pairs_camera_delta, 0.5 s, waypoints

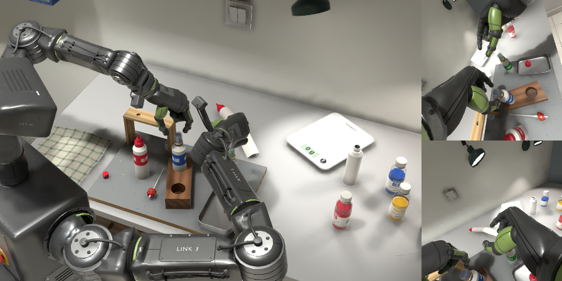R 27 -47 1461, -30 -10 95, 91 -34 25, 23, tips 15 20 124, 15 74 126, 6 44 74, -10 40 66, -22 39 60. L -91 -27 1511, 3 75 66, -99 12 -10, 20, tips 15 -22 124, 15 -72 125, 6 -44 74, -10 -40 66, -21 -39 60. Base. Camera 1187, 0 -74 -67

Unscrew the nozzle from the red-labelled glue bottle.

R: position x=-84 y=-22 z=-1 rotation rx=-19.8 ry=+7.0 rz=+0.5 grip=+1 thumb thumb_x=+0 thumb_y=+0 thumb_z=+0 index index_x=+0 index_y=+0 index_z=+0 middle middle_x=+0 middle_y=+0 middle_z=-1 ring ring_x=+0 ring_y=+0 ring_z=+0 little little_x=+0 little_y=+0 little_z=+0 | L: position x=-60 y=-48 z=-39 rotation rx=-13.6 ry=-2.9 rz=-10.1 grip=+14 thumb thumb_x=+0 thumb_y=+10 thumb_z=+0 index index_x=+0 index_y=-9 index_z=+0 middle middle_x=+0 middle_y=+0 middle_z=+0 ring ring_x=+0 ring_y=+0 ring_z=+0 little little_x=+0 little_y=+0 little_z=+0
